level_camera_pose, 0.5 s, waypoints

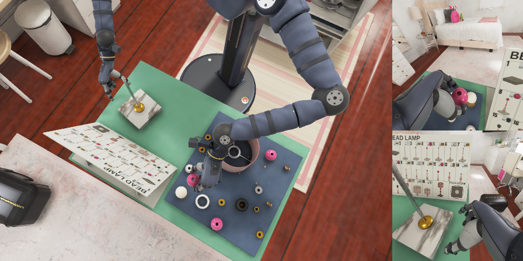R -334 1012 502, 44 82 -37, -64 0 -77, 59, tips 15 -4 125, 15 97 125, 6 43 75, -10 41 66, -22 39 59. L -4 898 97, -49 87 -8, -14 0 99, 26, tips 15 -18 124, 15 -73 125, 7 -45 63, -10 -43 56, -22 -42 51. Base. Camera 1081, 0 95 30, 100 0 0
R416753375544582463436500423059t500500500i500500500m500500500r500500500l500500500 L499725274451587492486500599026t500500500i500500500m500500500r500500500l500500500 B500500500

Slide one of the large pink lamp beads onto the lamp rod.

Ri500499500 L480709302450587496493500600010t501487498i502514498m500501500r500499500
